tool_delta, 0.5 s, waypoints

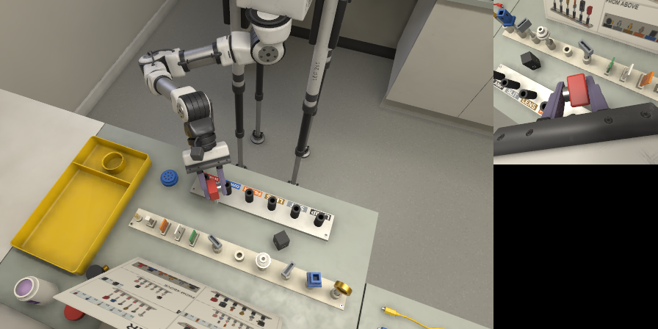R -92 758 361, 19 75 -64, -96 0 -28, 34. Base. Camera 903, -1 86 50, 100 1 0

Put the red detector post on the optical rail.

R458514452464499540466 B500500500
